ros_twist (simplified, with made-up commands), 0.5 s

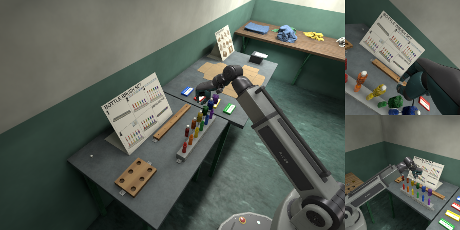R 659 -174 264, 0 0 -100, 100 4 0, 0, tips 15 39 122, 16 62 122, 7 32 71, -8 29 64, -17 31 56. Base. Camera 353 583 874, 39 -64 -66, -82 -57 6

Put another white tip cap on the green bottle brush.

twist: {linear: {x: -0.046, y: -0.082, z: -0.009}, angular: {x: 0.00, y: 0.00, z: -0.04}}
gripper: {position: 0.000}
thumb: {thumb_x: 0.002, thumb_y: 0.002, thumb_z: -0.001}
index: {index_x: 0.000, index_y: 0.000, index_z: 0.000}
middle: {middle_x: 0.000, middle_y: 0.000, middle_z: 0.000}
ring: {ring_x: 0.000, ring_y: 0.000, ring_z: 0.000}
little: {little_x: 0.000, little_y: 0.000, little_z: 0.000}
cmd_vel: {linear: {x: 0.000, y: 0.000}, angular: {z: 0.000}}
